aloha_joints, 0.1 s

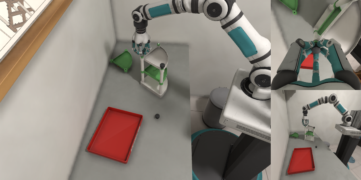R joints 6 43 74 0 63 -154, 706 -72 303, 0 -1 -100, -84 54 0, 24, tips 0 -19 146, 19 -7 146, 13 16 146, -12 16 146, -19 -6 146. Torso joints 706. Base. Camera 233 787 1110, 34 -54 -77, -88 -48 -5
[0.110, 0.753, 1.285, -0.007, 1.104, -2.683, 0.15, 0.000, -0.019, 0.146, 0.019, -0.007, 0.146, 0.013, 0.016, 0.146, -0.012, 0.016, 0.146, -0.019, -0.006, 0.146, 0.706, 0.000, 0.000, 0.000]

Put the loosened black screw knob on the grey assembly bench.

[0.110, 0.738, 1.275, -0.007, 1.129, -2.684, 0.06, 0.000, -0.011, 0.142, 0.009, -0.005, 0.141, 0.006, 0.007, 0.140, -0.005, 0.008, 0.141, -0.008, -0.002, 0.141, 0.706, 0.000, 0.000, 0.000]
